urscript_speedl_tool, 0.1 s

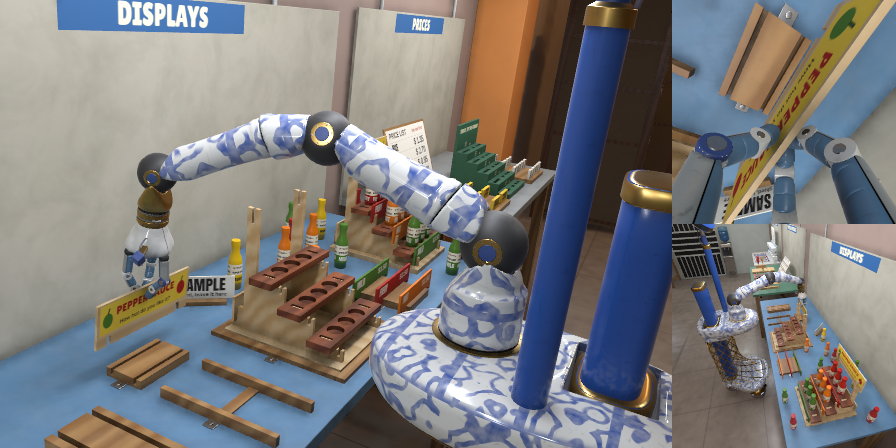R -336 558 1156, -13 99 7, -87 -14 46, 0, tips 0 -12 146, 5 4 146, -5 4 146. Base. Camera 715, 3 32 95, 100 -9 0

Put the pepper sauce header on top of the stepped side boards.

speedl(in_tool([-0.125, 0.008, -0.195, 0.00, 0.00, 0.00]), a=5)
rq_move(198)
set_thumb([0.000, 0.000, 0.000])
set_index([0.000, 0.000, 0.000])
set_middle([0.000, 0.000, 0.000])
set_base([0.000, 0.000, 0.00])
